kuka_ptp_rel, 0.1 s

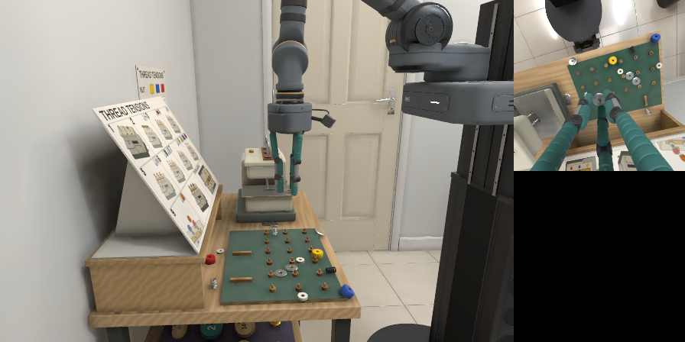R joints -28 29 43 133 2 5 -33, 472 73 163, 0 0 -100, -46 89 0, 26. Torso joints 864. Base. Camera 561 832 413, -2 -96 -26, -100 2 -2

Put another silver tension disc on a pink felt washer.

PTP_REL {A1 2.71, A2 -0.24, A3 -2.52, A4 -0.02, A5 -0.81, A6 2.93, A7 -3.14}
GRIP(16.7)
